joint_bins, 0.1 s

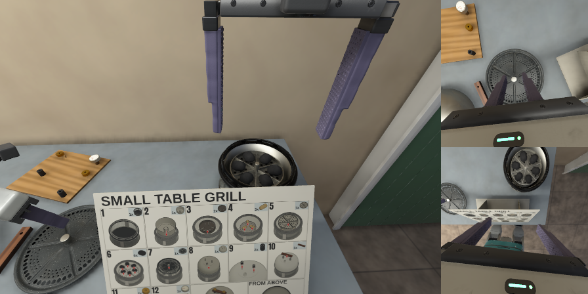R joints 138 16 -99 86 -45 99 -110, 371 -36 418, 0 0 -100, 0 -100 0, 128. L joints 69 103 -79 124 84 -64 15, 355 451 114, 27 -4 -96, -13 -99 0, 42. Torso joints 332. Base. Camera 155 9 552, 77 8 -63, 10 -99 0

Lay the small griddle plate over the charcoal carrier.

128 128 128 128 128 128 128 255 124 127 123 127 124 135 128 85 128 128 128 128
